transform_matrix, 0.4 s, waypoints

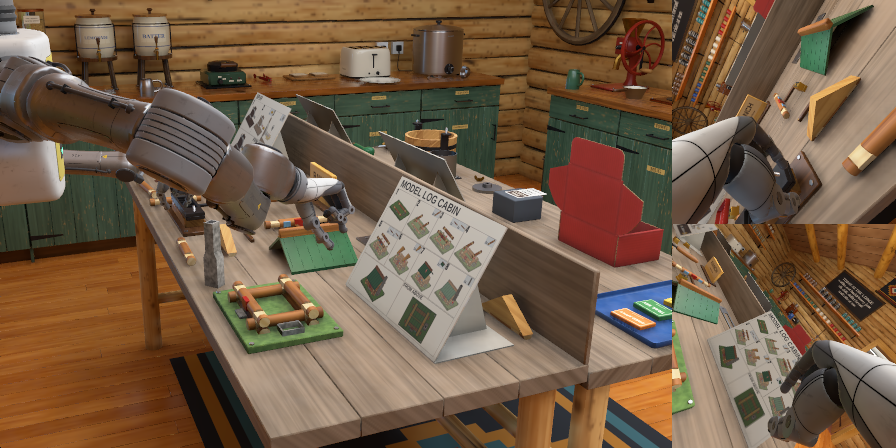R 583 -250 273, 41 -1 -91, 77 54 34, 20, tips 14 26 135, 16 76 135, 6 47 79, -11 44 71. L 437 583 108, 6 38 -92, -100 4 -5, 20, tips 14 -25 134, 16 -76 135, 7 -47 80, -11 -44 71. Base. Camera 94 -1448 729, 36 88 -32, 93 -38 0
right matrix: -0.489 0.771 0.407 0.583 0.841 0.541 -0.013 -0.250 -0.230 0.336 -0.913 0.273; gripper: 0.020; thumb: 0.014 0.026 0.135; index: 0.016 0.076 0.135; middle: 0.006 0.047 0.079; ring: -0.011 0.044 0.071
left matrix: -0.015 -0.998 0.060 0.437 -0.925 0.037 0.378 0.583 -0.379 -0.050 -0.924 0.108; gripper: 0.020; thumb: 0.014 -0.025 0.134; index: 0.016 -0.076 0.135; middle: 0.007 -0.047 0.080; ring: -0.011 -0.044 0.071
base: 0.000 0.000 0.000

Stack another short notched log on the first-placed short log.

right matrix: -0.489 0.772 0.407 0.583 0.842 0.540 -0.013 -0.250 -0.229 0.336 -0.913 0.272; gripper: 0.019; thumb: 0.014 0.026 0.134; middle: 0.007 0.047 0.079
left matrix: -0.013 -0.998 0.061 0.434 -0.924 0.036 0.381 0.592 -0.383 -0.051 -0.923 0.092; index: 0.017 -0.075 0.135; ring: -0.011 -0.044 0.070
